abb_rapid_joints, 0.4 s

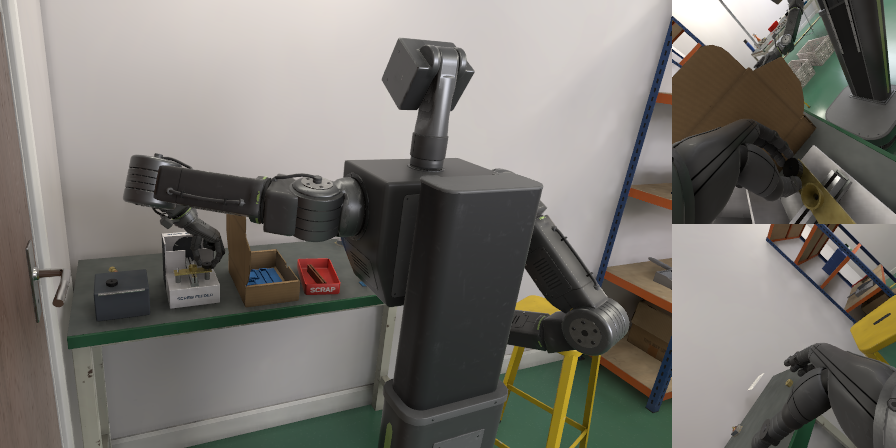R joints -56 16 -7 128 63 44 35, 289 -262 89, 96 28 5, 28 -96 4, 81, tips 13 -10 103, 18 89 104, 3 90 105, -11 90 102, -24 88 86. L joints 97 60 -120 79 138 -70 -101, 484 326 104, 0 0 -100, 21 98 0, 22, tips 13 -21 105, 20 -56 105, 5 -54 105, -8 -35 48, -18 -34 43. Torso joints 719. Base. Camera -691 529 653, 85 -40 -34, -40 -91 8
T_ROB_R: MoveAbsJ [-56.3,15.7,-7.1,127.7,63.4,43.5,34.9], vmax, fine, tool0;
T_ROB_R: g_MoveTo 80.6;
T_ROB_R: Set_thumb [12.6,-10.4,103.3];
T_ROB_R: Set_index [17.7,89.0,104.3];
T_ROB_R: Set_middle [3.3,89.7,105.3];
T_ROB_R: Set_ring [-10.5,89.9,102.2];
T_ROB_R: Set_little [-23.6,87.9,85.7];
T_ROB_L: MoveAbsJ [97.4,60.0,-119.7,78.6,138.1,-70.4,-100.9], vmax, fine, tool0;
T_ROB_L: g_MoveTo 21.6;
T_ROB_L: Set_thumb [12.7,-20.9,104.8];
T_ROB_L: Set_index [20.0,-55.8,105.3];
T_ROB_L: Set_middle [5.1,-54.5,104.8];
T_ROB_L: Set_ring [-7.7,-34.6,48.0];
T_ROB_L: Set_little [-18.3,-33.8,42.9];
Set_torso [719.5];
Set_base [0.0,0.0,0.0];

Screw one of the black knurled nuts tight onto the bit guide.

T_ROB_R: MoveAbsJ [-56.2,15.7,-7.1,127.7,63.5,43.4,34.8], vmax, fine, tool0;
T_ROB_R: Set_index [17.8,89.0,104.3];
T_ROB_R: Set_ring [-10.6,89.9,102.2];
T_ROB_L: MoveAbsJ [105.9,76.1,-124.5,104.3,107.8,-36.9,-30.6], vmax, fine, tool0;
T_ROB_L: g_MoveTo 27.2;
T_ROB_L: Set_thumb [13.9,-19.3,104.8];
T_ROB_L: Set_index [20.1,-58.2,105.4];
T_ROB_L: Set_middle [5.1,-58.5,104.9];
T_ROB_L: Set_ring [-8.2,-35.1,51.0];
T_ROB_L: Set_little [-17.3,-33.8,45.9];
